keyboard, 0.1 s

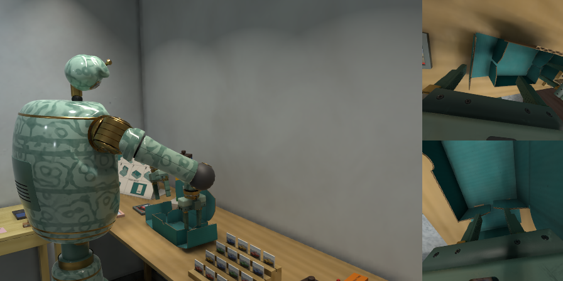R -84 619 1525, 1 100 0, 82 -1 58, 49. L -237 568 1758, 20 93 -31, 53 -37 -76, 110. Base. Camera 1459, 0 17 99, 100 1 0

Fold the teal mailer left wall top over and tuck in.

L> d1 f21 w2 k2 l1
